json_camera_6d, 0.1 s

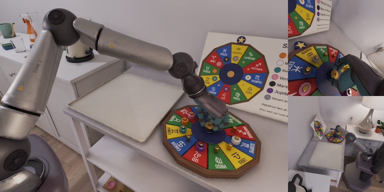R 224 97 576, 3 84 55, 93 17 -31, 23, tips 14 27 124, 24 66 125, 5 66 126, -10 43 56, -22 42 50. Base. Camera 462, -3 -84 -55
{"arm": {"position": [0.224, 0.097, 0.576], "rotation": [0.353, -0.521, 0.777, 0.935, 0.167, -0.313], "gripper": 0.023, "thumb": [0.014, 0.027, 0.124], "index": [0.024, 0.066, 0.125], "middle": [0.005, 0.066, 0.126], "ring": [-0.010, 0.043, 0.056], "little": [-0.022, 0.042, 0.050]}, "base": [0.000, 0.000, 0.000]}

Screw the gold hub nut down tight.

{"arm": {"position": [0.223, 0.095, 0.574], "rotation": [0.358, -0.521, 0.775, 0.933, 0.170, -0.317], "gripper": 0.025, "thumb": [0.014, 0.025, 0.124], "index": [0.024, 0.068, 0.125], "middle": [0.005, 0.068, 0.126], "ring": [-0.011, 0.042, 0.056], "little": [-0.021, 0.041, 0.051]}, "base": [0.000, 0.000, 0.000]}
